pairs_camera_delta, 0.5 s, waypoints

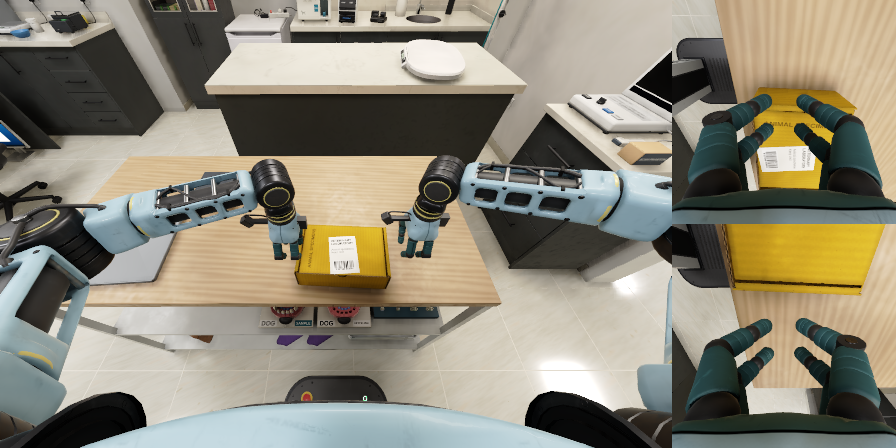R 188 57 583, 0 61 79, 0 -79 61, 23, tips 18 -20 131, 19 20 131, -19 20 131, -19 -20 131. L -113 60 583, 0 59 81, 0 -81 59, 24, tips 19 20 131, 19 -20 131, -19 -20 131, -19 20 131. Base. Head 0 52. Camera 625, 0 -61 -79

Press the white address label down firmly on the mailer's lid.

R: position x=+5 y=+1 z=+0 rotation rx=-0.2 ry=+0.3 rz=-0.2 grip=-1 thumb thumb_x=+0 thumb_y=+0 thumb_z=+0 index index_x=+0 index_y=+0 index_z=+0 middle middle_x=+0 middle_y=+0 middle_z=+0 ring ring_x=+0 ring_y=-1 ring_z=+0 | L: position x=-4 y=-3 z=+1 rotation rx=-1.7 ry=+0.3 rz=-0.3 grip=-1 index index_x=+0 index_y=+1 index_z=+0 ring ring_x=+0 ring_y=+0 ring_z=+0 | base forward=+0 left=+0 turn_left=+0.0
